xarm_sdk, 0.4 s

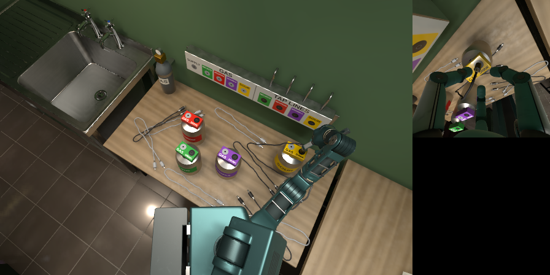R 434 394 301, -7 6 -100, -23 -97 -4, 40, tips 0 -28 153, 24 14 152, -25 14 153. Base. Camera -7 9 1293, -2 41 -91, 100 -1 -2
arm.set_servo_cartesian([434.4, 394.2, 300.5, -177.7, 4.7, -13.3])
arm.set_gripper_position(230)
arm.move_thumb(0.0, -28.4, 152.6)
arm.move_index(24.3, 14.0, 152.5)
arm.move_middle(-24.6, 14.2, 152.8)
base.move(0.0, 0.0, 0.0)

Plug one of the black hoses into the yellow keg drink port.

arm.set_servo_cartesian([432.5, 395.7, 296.9, -177.7, 4.2, -12.8])
arm.move_thumb(0.0, -29.0, 152.6)
arm.move_index(24.6, 14.4, 152.6)
arm.move_middle(-24.3, 14.6, 152.9)
base.move(-0.1, 0.0, 0.0)
